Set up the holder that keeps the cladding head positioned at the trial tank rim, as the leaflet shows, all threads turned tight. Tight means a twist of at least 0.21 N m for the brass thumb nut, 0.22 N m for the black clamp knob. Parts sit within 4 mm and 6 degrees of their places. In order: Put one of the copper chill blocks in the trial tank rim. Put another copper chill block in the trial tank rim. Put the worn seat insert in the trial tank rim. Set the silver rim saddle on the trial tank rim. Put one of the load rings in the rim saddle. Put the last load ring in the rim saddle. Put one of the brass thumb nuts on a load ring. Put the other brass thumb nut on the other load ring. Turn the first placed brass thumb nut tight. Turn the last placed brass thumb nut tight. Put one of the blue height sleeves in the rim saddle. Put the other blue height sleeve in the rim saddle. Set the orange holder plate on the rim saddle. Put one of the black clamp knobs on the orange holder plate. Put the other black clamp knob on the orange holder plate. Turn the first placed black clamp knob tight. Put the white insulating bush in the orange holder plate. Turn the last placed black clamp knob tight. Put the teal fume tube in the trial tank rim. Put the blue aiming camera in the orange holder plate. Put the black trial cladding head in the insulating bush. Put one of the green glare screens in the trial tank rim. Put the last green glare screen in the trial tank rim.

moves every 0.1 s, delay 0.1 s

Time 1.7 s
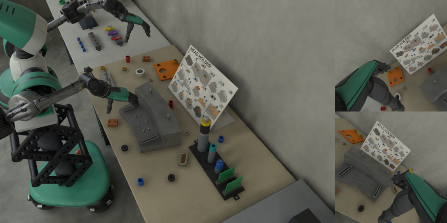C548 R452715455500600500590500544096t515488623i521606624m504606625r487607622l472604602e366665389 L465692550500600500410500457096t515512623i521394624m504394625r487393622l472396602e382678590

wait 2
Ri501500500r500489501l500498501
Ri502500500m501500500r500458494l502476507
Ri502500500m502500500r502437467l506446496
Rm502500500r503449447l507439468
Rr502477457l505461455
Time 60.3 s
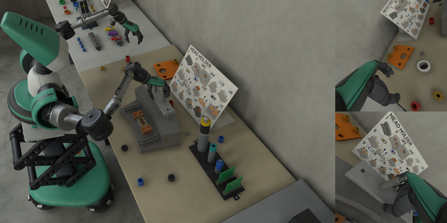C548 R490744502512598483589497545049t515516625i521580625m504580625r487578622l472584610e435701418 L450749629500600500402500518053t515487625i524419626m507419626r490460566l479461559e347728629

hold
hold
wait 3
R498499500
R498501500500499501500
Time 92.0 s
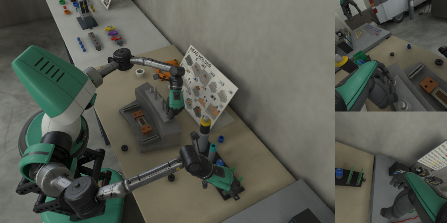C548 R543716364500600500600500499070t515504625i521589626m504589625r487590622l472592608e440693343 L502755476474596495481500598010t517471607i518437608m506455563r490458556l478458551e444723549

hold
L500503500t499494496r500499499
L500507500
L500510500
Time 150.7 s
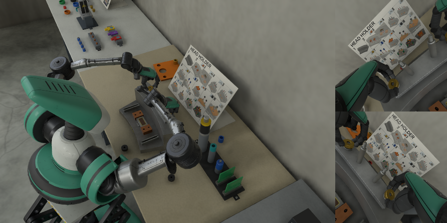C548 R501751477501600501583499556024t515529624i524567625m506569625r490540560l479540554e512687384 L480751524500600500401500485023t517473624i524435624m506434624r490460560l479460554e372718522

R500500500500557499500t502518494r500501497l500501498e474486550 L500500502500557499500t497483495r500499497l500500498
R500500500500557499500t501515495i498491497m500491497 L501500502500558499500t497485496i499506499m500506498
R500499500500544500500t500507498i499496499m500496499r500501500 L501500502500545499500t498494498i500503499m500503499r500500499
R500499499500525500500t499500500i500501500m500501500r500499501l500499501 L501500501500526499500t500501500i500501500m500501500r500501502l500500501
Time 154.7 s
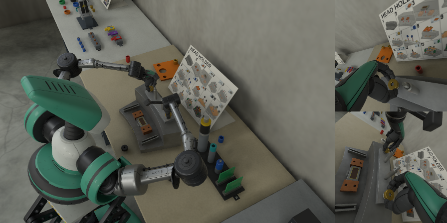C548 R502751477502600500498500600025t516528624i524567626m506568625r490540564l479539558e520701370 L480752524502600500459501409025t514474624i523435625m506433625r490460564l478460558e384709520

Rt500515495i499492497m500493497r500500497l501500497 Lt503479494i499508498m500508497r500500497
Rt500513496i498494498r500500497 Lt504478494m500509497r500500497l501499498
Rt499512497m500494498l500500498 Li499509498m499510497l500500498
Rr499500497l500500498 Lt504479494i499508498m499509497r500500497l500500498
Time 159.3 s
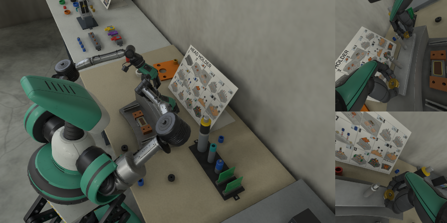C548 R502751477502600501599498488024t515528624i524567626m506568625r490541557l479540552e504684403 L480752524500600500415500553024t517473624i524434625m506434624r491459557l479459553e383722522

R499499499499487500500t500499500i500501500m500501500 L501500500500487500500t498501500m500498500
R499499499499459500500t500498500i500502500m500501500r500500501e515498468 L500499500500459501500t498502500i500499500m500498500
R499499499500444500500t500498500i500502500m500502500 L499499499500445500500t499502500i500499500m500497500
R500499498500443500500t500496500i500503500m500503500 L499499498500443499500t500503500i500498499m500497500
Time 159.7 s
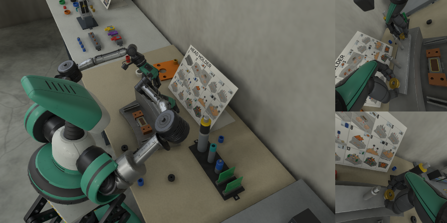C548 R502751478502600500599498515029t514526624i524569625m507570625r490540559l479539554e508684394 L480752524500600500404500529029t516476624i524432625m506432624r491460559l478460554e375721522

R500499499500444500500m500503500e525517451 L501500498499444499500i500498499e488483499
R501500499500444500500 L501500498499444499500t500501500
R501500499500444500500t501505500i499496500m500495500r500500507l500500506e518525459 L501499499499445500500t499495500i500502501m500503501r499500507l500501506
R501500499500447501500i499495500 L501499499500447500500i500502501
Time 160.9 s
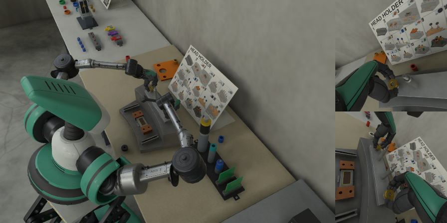C548 R501751477501600500539500592023t513529624i524566625m506568625r491540562l479540556e517693374 L480752524501600500425501434024t517473624i523435624m505434625r490460562l479460556e375714522

R500500501500556499500i498491498m499490497r499500497l500500498e479473542 L500500501500556500500t499478493i499508498m500510497r500500497l500500498
R499500501500556499500t503517495i498492498l500500498 L500500502500556500500t499480494m500509497l500500498
R500500501500557500500m499491497r500501497l500501498e474482550 L500500502500557499500t499481494i499507498m500508497r500499497l500500498e512513501
R500500501500558500500t503515495i499492498m500492497l500501498 L500500502500558499500t498483495i499506498m500507497l500499498
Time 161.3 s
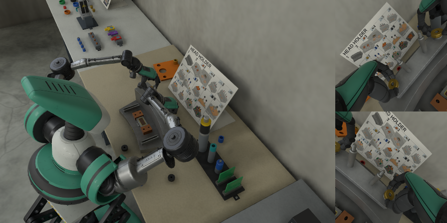C548 R502751477502600501592498539023t514529624i524567625m506568625r490540559l479540554e509684392 L480752524500600500400500504024t517473624i523435625m506434625r490460559l479460554e374720522

R500500500499553500500t502510498i499495499m500495499l500500499 L501500502500553499500t498489497i499504499m500505498r500500499
R499500500499535500500t500503500i500499500m500499500r500499501l500499501 L501500502499536499500t499498500i500501500m500501500r500501501l500500501
R499500500499510500500t499500500i500501500m500501500 L501500501499512499500t500501500i499500500m500499500
R499500499499477500500t500499500i500501500m500501500e507497483 L501500501500479500500t499501500i500499500e483495502
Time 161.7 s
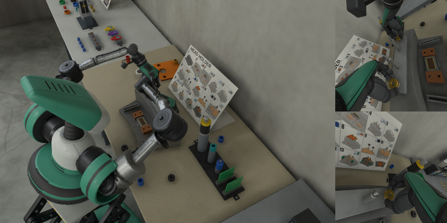C548 R502751478502600501598498480025t514528624i524568626m506569626r491540558l478540553e503684404 L480752524501600500420501560026t518474625i524433625m506433625r490460558l478460553e383723522

R500500499499453500500t500498500i500502500m500502500 L500500500500454500500t499502500i500499500m500498500
R500499498500443500500t500497500i500502500m500502500e524505452 L499499499500443500500t499502500i500499500m500497500
R500499498500443500500t499496500i500504500m500504500 L500499497499443499500t500503500i500498500m500496500
R500499499500444500500t500496500i500502500m500502500r500500501l500500501e524518451 L501499498499444499500i500497500
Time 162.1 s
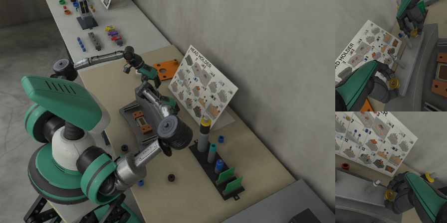C548 R502751477502600500592498539031t514525624i524570626m506572626r490540559l478540553e511686388 L480752524500600500400500504031t517477625i524431625m506431625r490460559l478460554e372718522

R501500499500444501500m500500499r500500503l500500503 L501500499499445499500t500502500i500498500r500500501l500500501
R501499500500445501500t501506500i500494500m501494500r500501507l501499506e518526461 L501499499500446500500t498494500i500505500m500504500r500499507l501501506
R501500500501447500500t501506500 L500499499500448500500t498494500i500505500
R502499500501451500500i500494500m500495500 L500499499500451500500i500505500m500504500e533484494
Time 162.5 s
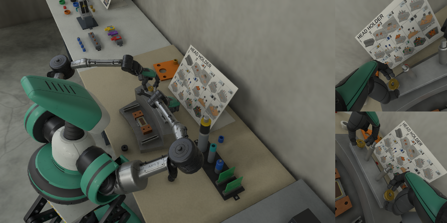C548 R501751477502600499539500592029t515525625i524569626m506570625r491540564l479539558e518695373 L480752524501600500424501435030t516476625i524432625m506431625r490460563l479461557e377712521

R502499500501465501500t500503499i499498499m500498499 L500499500500464500500t500496499i500501500m500501500
R501499501501481501500t500511497i499495498m500495498r500500498l500501498 L501500500500480501500t501487496i499506498m500505498r500500498l500499499
R500499500501493501500t501518495i498492498m500492497r500500497l500500497 L500500500500492501500t503478493i499509497m500509496r500500497l500500497
Rt500514496i499494498m500495498l501500497 Ll501500497
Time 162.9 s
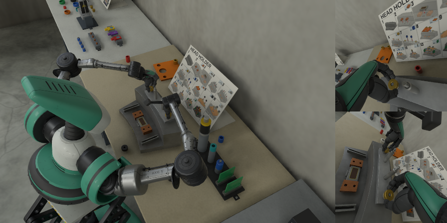C548 R502751477502600500498500600025t516527624i524567625m506568625r491541565l479539558e520701370 L480752524502600500458501409025t514474624i523435625m506433625r490459565l479461559e384709519

Rr499500497l501500497 Lt504478494i499509498m500509497r500500497l501500497
R500499501500500500500r499500497 Lr500500497
Rt499512497l500500498 Ll500500498
R499499501500508500500t499514496i499493499r500501497l500500498 L500499501500509501500t503481495i499507498m499508498r500500497l500500498
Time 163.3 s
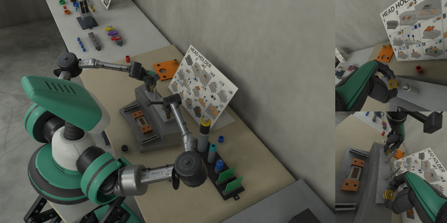C548 R502751477501600500497500600025t516527624i524567625m506568625r490540561l479539555e520701370 L480752524502600501459501409024t514473624i524436625m506433625r490460561l479461555e385709519

R499499500500526500500t499517495i499492498m500493497l500500498e493483505 L500500501500526501500t503483496i499506498m499507498l500500498
R499499500500542500500t500520494i499491498m500492497r500501497l500501498 L499500501500542501500t503486496i499505498m500505498r500499497l500499498
R499499501500550499500t502519494l500501498 L499500501500551500500t502487497i499504499l500499498
R499500501500554500500t503518495r500501498e483471532 L499500501500555500500m500504499
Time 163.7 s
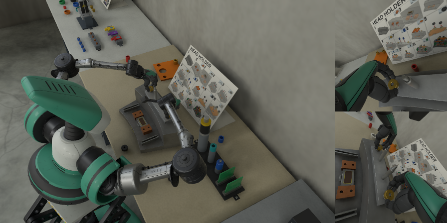C548 R502751477501600500536500593024t513528624i524566625m507568625r490541558l479540553e517694374 L480752524501600501427501431024t517474624i524435625m506434625r490459558l479460553e376713521

R500500501500556500500t502509498i499496499m500495499r500500499 L500500501500556500500t499487497r499499499l500499499
R500499500500556499500t501500500i500501500m500499500r500500501l500499501 L500500502500556500500t498486496i499506498m500505498e497515502
R500500500500556499500t501499500i500501500m500501500 L500500502500557499500r500499499l500499499
R500500500500558500500t501498500i500502500m500502500e473488550 L500500502500558499500t498487496r500499499
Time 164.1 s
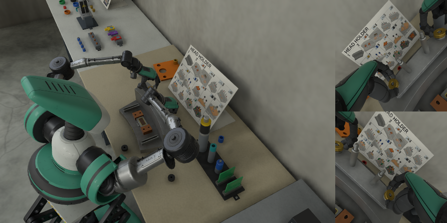C548 R502751477502600501590498543026t511527624i524567625m507569625r490541557l478540552e509684391 L480752524500600501400500500024t517474624i524435625m506434625r490458557l478459551e374719522

R499501500500555500500t501498500i500502500m500502500 L501500502499556499500t498490498i499505499m500503499
R499501500499539500500t501498500i500503500m500503500 L501500502499540499500t499497500i500502500m500502500
R499501500t501498500i499503500m500501500 L501500501499518499500t500501500i499500500m499500500r500501501l500500501
R500500500499484500500e505498489 L501500501500484500500t499501500i500499500m500499500e487495501
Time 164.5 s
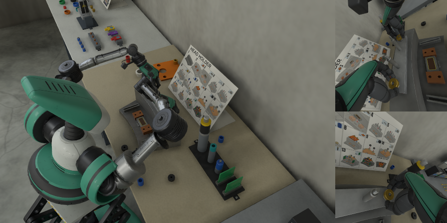C548 R502751477502600501598498481031t513525624i524570625m507572625r490542558l478539553e503684404 L480752524501600500420501560026t518474625i524433625m506433625r490457556l478458551e383722522

R499500499499457500500t501498500r500499503l500500503 L500500500500457500500t499502500i500499500m500498500
R500499498499444500500t501498500r500499504l501500503e524504454 L499498499500445499500t500502500i500498500m500497500
R500499498500444500500t501498500m500501500r500500504 L499498497499445499500t500504500i500498500m500497500
R500500499500445500500t501499500r500500503l501500502e524516452 L501499498499446499500t500503500
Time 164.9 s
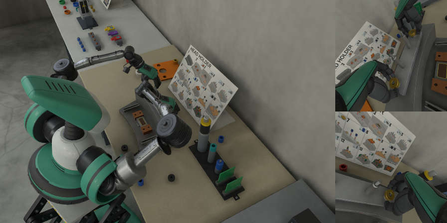C548 R502751477502600500594498535034t514522624i523572625m507572625r490541561l478539555e510685389 L480752524501600501400501508031t517477625i524431626m506431625r490458557l478458552e372718522

R500500499500444501500 L501500499499445500500t499502500i500498500m500498500r500500502l500500501
R501499499500444501500t501503500i500496500m499496500r500499504l500500504 L501499499499445500500t498494500i500505500m501503501r500501509l501503508
R501499499500447500500t501504500i500495500m499495500l500500503e516527467 L501499499500447500500e525483496
R502500499501449500500i500495500m500495500r500500502 L501499499500449500500t499494500m500505500
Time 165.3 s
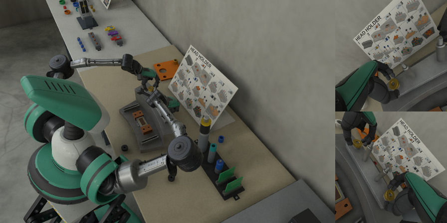C548 R501751477502600499544500590032t515523624i523570625m506571625r490540565l479539558e518695373 L480752524501600499421501438030t516476625i524432626m506431625r490460563l478461556e376712521

R501499500501460500500t500503501i500496500m500499500 L501499500500460500500t500496499i499501499m500501499
R501500500501476501500t500503501i500499500 L500500500500476501500t502489497i499504498m500503498r500500498l500499499
R500499500501489501500t500506499i500496499m500496499r500500499 L500500500500490501500t502484496i499506498m500505498r500500497l501500497
Rt501517495i499491497m500491497r500500497l500500498 L499499500500496501500t503483495i499507498m500507497l501499497
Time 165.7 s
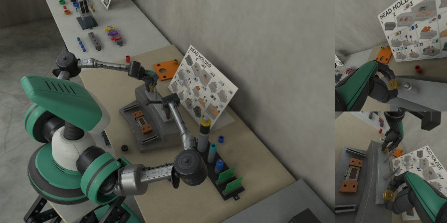C548 R502751477502600500499500600027t515526625i524568626m506569626r490540566l479539560e520701370 L480752524502600500458501409026t514475624i524435625m506433625r490459565l478461559e384709519

Rt502523492i498487496m500488495l501500497 Lt503480494i499508498m499508497r500500497
Rt502519494i498490497m500490496r500500497 Lr500500497l501500497
Ri498489498m499490497r500500497l501501497 Lt503480494i499509498m499508497l500500498
R500499500500504500500t501513497i499492499m500493498r500500498l500500499 L500499501500504500500r500500497l500500498
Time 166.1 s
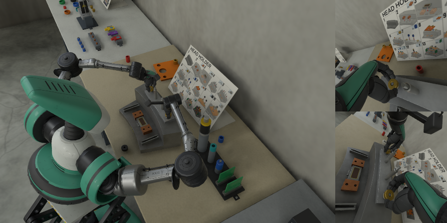C548 R502751477501600500497500600024t515527624i524566625m506567625r490540563l479539557e520701370 L480752524501600500459501409024t514473624i524436625m506434624r490460561l479461555e385709519

R500499500500516500500t500504499i500498499m500498499r500500501l500500501e495487502 L500499501500516500500m500508498l500500498e487502503
R499500500500529500500t500499500i500501499m500501500 L500500501500530500500
R499500500500537499500i500502500m500501500 L500500501500537500500t501482495i498507498m501506498r500499498l500499498
R499500500500536499500t502499500i500502500m500501500 L500500501500536500500t500487497i499505499m500504499e478507503
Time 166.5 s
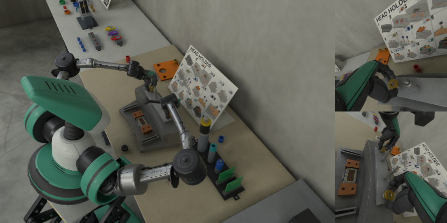C548 R502751477501600501523499597027t514526624i524567625m506569625r490540563l479539557e518695372 L480752524501600500437501423024t515474624i524436625m506435625r490460559l479461553e378711521

R500500500500525500500t501498500i500502500m500502499 L500499501500525500500t500496499i500502499m500501499r500500501l500500501
R500500500500509500500t500496500i500503500m500503499 L500499501500509500500t499500500i501500500m499499500
R500500500499488500500t500497500 L500500500499488500500t499501500i500499500m500498500
R500500500499471500500t500504500i500497500m500497500r500500503l500500502e507513486 L500500499499472500500t499495499i499500500m501500500r500500507l500501506
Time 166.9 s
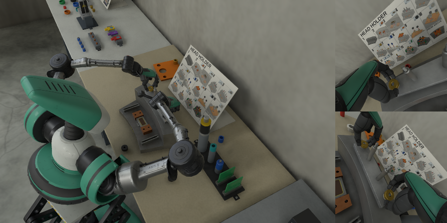C548 R502751477502600500548499588032t515523624i524570625m506571625r490540563l479539557e517693374 L480752524501600500419501441027t516476625i525435625m505434625r490459559l479460554e375711521

R501499500500463500500i500495500 L501500499500464500500t500490498i499502499m501502499r500500505l500500504
R502499500500465500500t500505500i500495500l500500502 L501499500500465500500t502486497i499506499m500505499r500499501l500499501
R501499500500476500500t500499500 L501499500500475500500t504482496i499508498m500507498r500500497l501499497
R501500500500488501500t500510498i499496499m500497499r500500499l500500499 L500500500500487500500t504481495i499508498m500508498
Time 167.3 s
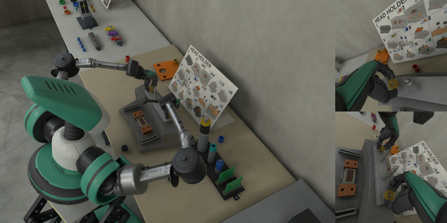C548 R502751477502600500504500600027t515525625i524567626m506569625r490540566l479539559e520700370 L480752524502600500453501412025t514475624i524435625m506434625r490459563l478460557e384709520

Rt501520494i498491497m500492497r500500497l500500497 L500500500t505480494i498508497m500508497r500500497l501499498
R500500500501499500500t501521493 Lt504480495i498508498m499507498l500500498
Rt501515496i499493498m500495498r500500497l501501497 Lt503485496i499506498m499505498r499500497l500500498
R500499500500500500500t501514496i499494498r500500497 Lt503484496i499507498r499499497l500500498
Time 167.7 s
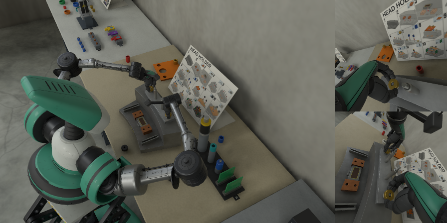C548 R502751477502600500497500600024t515528624i524566625m506567624r490540563l479539557e520701370 L480752524502600500459501409024t515474624i524435625m506435625r491459560l479460554e385709519

Rt501516496i499492498m499494498l501501498 Ll500499498
Rt501513497i499494499m500495499r500500497l500500498 Lt503485496i499506498r500499498
R500499501500508500500t502521493i498490497m500491497l500500498e497492501 L501499500500508501500t504475492i498511496m500509496r500499499
R500500501500521500500t502524492i498488497m500490497r500500497l500500498 L501500500500521501500t506466487i498516495m500514494
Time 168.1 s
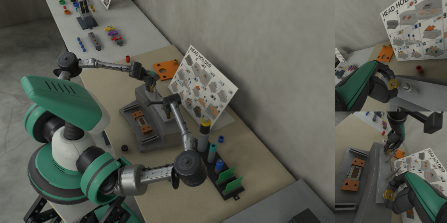C548 R502751477502600500498500600024t515528624i524566625m506568625r491540560l479540554e520700370 L480752524502600500459501409024t515474624i524435625m505435625r490458557l478459552e384709519

R499500501500528500500t502526491i498487496m499488496l500501498 L500500500500529500500t506464486i498516495m500515494e477505504
R500500501501529500500t504529489i498486495m499487495r499501498 L500499501500530499500t505464485i498517494r500499499
R500500500500525500500t507532487i497485495m499485494l500501499 L501499500500526499500t503465486
R501500500500522500500t509535486i497484495m500484494l500501499 L501500500500522500500t502467487i497516495m500513495
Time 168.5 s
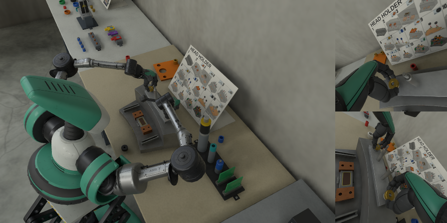C548 R501751477501600501533499594023t511528624i524564625m506567625r490541557l479541552e517694373 L480752524501600500429501430022t518473624i525436625m505436624r490457556l478459551e376711521

R501499500500519500500t509534486r500501499 L501500500500518500500t501470488i497515495m500512495
R501500500500516499500t510533487i497485495e494489510 L501500500500516500500t501471489i497514495m500511495
R501500500500511499500t510531488i497486495m499484494r500502499 L501500500500511499500t500473491i498513496m500510496
Rt510530489i497487496m498485494 L501500500500506499500t500474491m501509496
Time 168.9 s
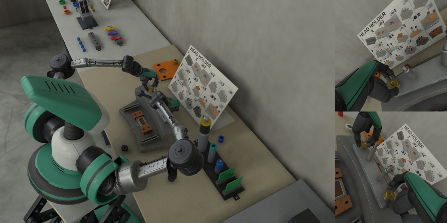C548 R501751477502600501555498584022t513528624i524564625m507568625r490542556l478542551e515690376 L480752524501600500414501449023t518473624i524435625m505436624r490457556l478459551e373713522

R502500499499502500500t506527490i498489496 Lt499475491i498512496
Rt506526490m499486494 Lt499475492
Rt505525491 Lt499476492
R503500499500503500500i498490497m500486495 L501500500500502500500
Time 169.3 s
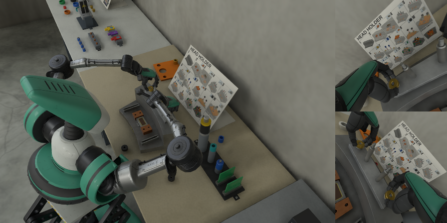C548 R501751478502600500557499582022t515529624i524563625m506568625r490543556l478542551e515690377 L480752524502600500413502452023t517474625i524436625m506435625r490457556l478459551e373714522

R503500499500511500500 L501500500500510501500i498511497m499508497
R503500499500519500500t505526491 L500500499500519501500
R503500499500522500500 L500500500500521500500t500475491m500509496
R503500499500521500500e491489515 L500500500500519499500e496503501
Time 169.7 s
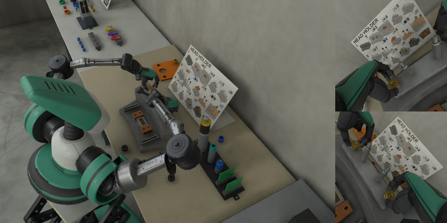C548 R501751478502600501570498572022t514529624i524564625m507568625r490543556l478542551e513688381 L480752524501600500406501467023t516473624i524435625m505435625r490457556l478459551e372715522

R503500498500518500500 L501500500500516500500t500475492i498513496m500510496
R503500498499514500500 L501500500500514500500t500474491m500511496
R502500498499509500500t508525491i498491497 Li497514495
L501500500500503500500
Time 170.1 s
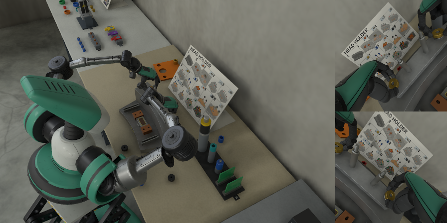C548 R501751478502600501583498555023t512528624i524563625m507569625r490543556l478542551e511685386 L480752524501600500401501488023t517473624i525435625m506435625r490457556l478459551e371716522

Li497513496
Rt510524492m498485494
Ri498492497m498486494
R502500498t504512497i499496499m499493498
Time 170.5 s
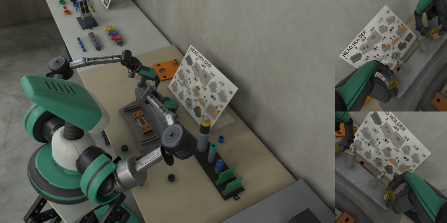C548 R501751478502600500584498554023t513528624i525564625m506568625r490543556l478542551e511685386 L480752524501600500401501489023t517473624i524435625m506435625r490457556l478459551e371716522

R502500499t499500500i500499500m501501501
Rt499499500i499500500m501502501 L500500499
Rt499499500i500501500m501502500
Rt500499500i500502500m501503500
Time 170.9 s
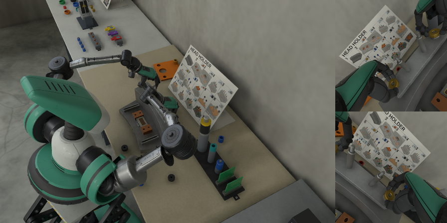C548 R502751478502600500585498553027t513525625i525565625m507570626r490543556l478542551e511685386 L480752524501600500401501489023t516473624i524435625m506435625r490457556l478459551e371716522

Rt500498500i500503500m501504500
Rt501494500i499508500m500505500r500498503l500500502
Ri499506500m499502500r500498506l501498505
Rt502497500r500499504l501497505
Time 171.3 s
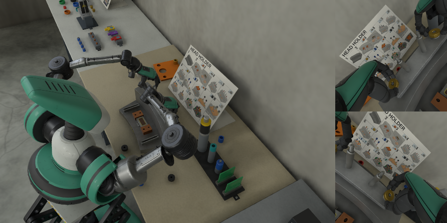C548 R502751477502600500585498553036t513522625i524571625m508574626r490542558l478542552e511685386 L480752524501600500401501489023t516473624i524435625m506435625r490457556l478459551e371716522

Rr500500502l501498505
Rr500500502l500500503
Rl500500502 Lt499475492
R500500500500507500500r500500502l500500502 L500500500500507500500
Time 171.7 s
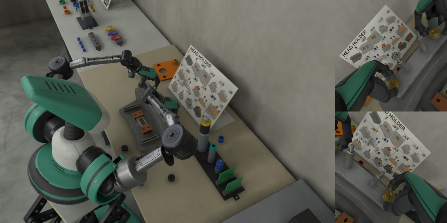C548 R502751477502600500585498553039t515520625i524573625m507574626r490541562l479540558e511685386 L480752524501600500401501489023t516473624i524435625m506435625r490457556l478459551e371716522

R500500500500518500500r500500502 L500500500500518500500
R499500500500524500500r500500502 L500500500500524500500t500478494i499511497m500509497l500499499
R499500500500523500500r500500502e488493520 L500500501500524500500t500482495i499509497m500507497
R500500500500520500500 L500500500501521500500t500481494
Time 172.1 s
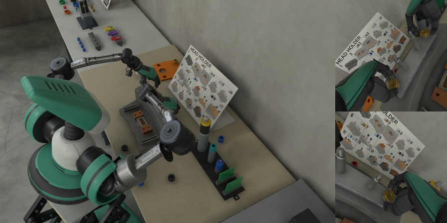C548 R502751477502600500595498532039t515520625i524573625m507574626r490541564l479539559e508683393 L480752524501600500401501512023t515473625i524436625m506435625r490457556l478458551e373719522

R501499500500518499500r500499501 L500500500501518500500
R500499500500512500500 L500500500500512500500t499479494i498511497m500508497
R499500500500506500500 Lt500474491i498513496m500511496
Lt500470489i498515495m500512495
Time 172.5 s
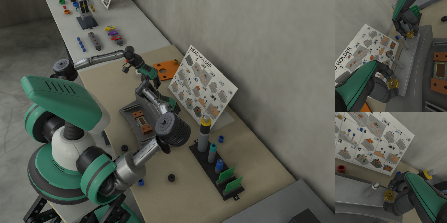C548 R502751478502600500599498511039t515520625i524573625m507574626r490540566l479539559e505682397 L480752524501600500406501533023t517473624i524435625m506435625r490457556l478458550e376720522

hold
Lt499471489i497515495
hold
Lt499472490i497514495
L501500499
R500500499 Lt499473491m500511496
hold
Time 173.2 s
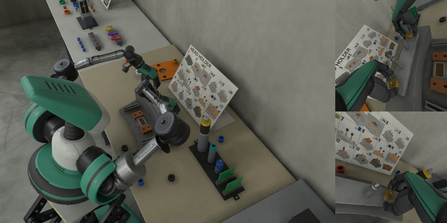C548 R502752477502600500599498511039t515520625i524573625m507574626r490540566l479539559e505682397 L480752524501600500406501533023t517473624i524435625m506435625r490457556l478458550e376720522

Lt498474491i498513496m500510496
hold
Lt498475491i498512496
Lt499482495i498509498m500507498
L500500499t499495499i499503499m500502499
Lt500501500i500499500m500499500
Lt500501500i500499500m500499500
R500500500 Lt500501500i500498500m500498500
Lt500501500i500497500m500498500
Lt500506500i500494500m500493500r500501502l500501501
Lt499506499r500502504l500501503
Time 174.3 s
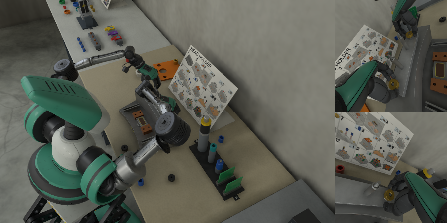C548 R502752477502600500599498511039t515520625i524573625m507574626r490540566l479539559e505682397 L480752523501600500406501533030t517477625i524432625m506432625r490457556l478458550e376721522

Lt499503499i500496500m500496500l501502506
Lt499500500r500501506l501501504
Ll501503504
Lt499499500r500500504l501502503
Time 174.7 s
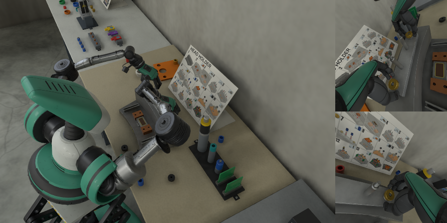C548 R502752477502600500599498511039t515520625i524573625m507574626r490540566l479539559e505682397 L480752523501600500406501533039t516481624i524427625m506427625r490459562l479460556e376721522

R500500500500495500500 L499500500500496500500r500500502
R500499500500477500500 L499500500500477500500r500500502e489491500
R500499499500458500500e518507463 L500500499500458500500r500500502l500499501
R501499498500448500500 L500498498500448500500
